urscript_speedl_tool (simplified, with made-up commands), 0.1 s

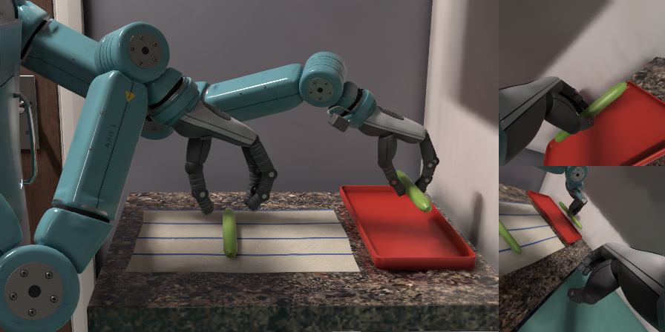R -22 301 919, 7 100 2, 96 -7 28, 41, tips 15 19 124, 21 75 125, 4 74 125. L 261 353 1166, 22 97 2, -97 22 -8, 17, tips 15 -29 124, 21 -61 125, 4 -61 125. Base. Camera 518, 0 27 96, 100 -1 0

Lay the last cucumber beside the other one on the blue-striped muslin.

right: speedl(in_tool([0.000, 0.011, -0.095, 0.00, 0.00, 0.00]), a=5)
right: rq_move(146)
right: set_thumb([0.000, 0.000, 0.000])
right: set_index([0.000, 0.000, 0.000])
right: set_middle([0.000, 0.000, 0.000])
left: speedl(in_tool([-0.005, -0.028, -0.094, 0.00, 0.00, 0.00]), a=5)
left: rq_move(251)
left: set_thumb([0.000, 0.000, 0.000])
left: set_index([0.000, 0.000, 0.000])
left: set_middle([0.000, 0.000, 0.000])
set_base([0.000, 0.000, 0.00])
